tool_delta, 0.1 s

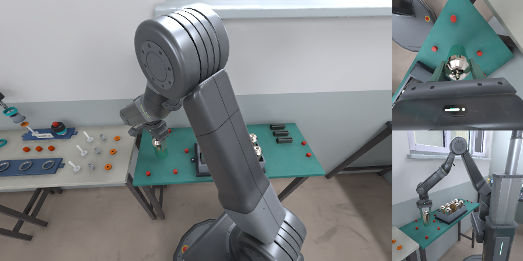R -161 600 449, 0 100 0, -75 0 66, 55. Base. Camera 745, 0 75 66, 100 0 0

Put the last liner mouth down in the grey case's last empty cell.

R475465468501500500494 B500500500
